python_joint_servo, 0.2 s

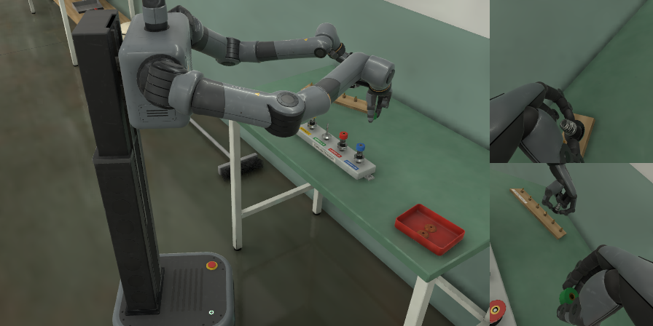R joints 73 30 -61 70 84 -57 -13, 690 26 158, 0 0 -100, 48 88 0, 19, tips 17 26 124, 25 62 125, 6 62 124, -14 43 56. L joints 32 43 -21 87 36 -67 33, 696 320 107, 3 -9 -100, -99 -13 -2, 14, tips 17 -24 108, 26 -66 109, 6 -44 65, -13 -41 58. Torso joints 696. Base. Camera 234 -1314 946, 3 81 -58, 100 -5 -1
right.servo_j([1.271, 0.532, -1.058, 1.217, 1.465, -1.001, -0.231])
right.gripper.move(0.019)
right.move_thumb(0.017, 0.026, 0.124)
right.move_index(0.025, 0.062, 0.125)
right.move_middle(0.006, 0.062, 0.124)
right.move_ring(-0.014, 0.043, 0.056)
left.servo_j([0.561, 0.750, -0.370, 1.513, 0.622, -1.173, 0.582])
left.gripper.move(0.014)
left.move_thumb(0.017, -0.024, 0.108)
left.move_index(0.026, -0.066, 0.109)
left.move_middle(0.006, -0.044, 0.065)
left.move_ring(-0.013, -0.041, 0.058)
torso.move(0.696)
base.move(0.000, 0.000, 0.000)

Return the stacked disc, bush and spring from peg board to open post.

right.servo_j([1.270, 0.534, -1.058, 1.220, 1.463, -1.000, -0.229])
right.gripper.move(0.005)
right.move_thumb(0.019, 0.039, 0.121)
right.move_index(0.024, 0.052, 0.122)
right.move_middle(0.006, 0.059, 0.124)
right.move_ring(-0.013, 0.043, 0.056)
left.servo_j([0.521, 0.742, -0.379, 1.651, 0.606, -1.239, 0.618])
left.gripper.move(0.000)
left.move_thumb(0.018, -0.026, 0.107)
left.move_index(0.026, -0.062, 0.108)
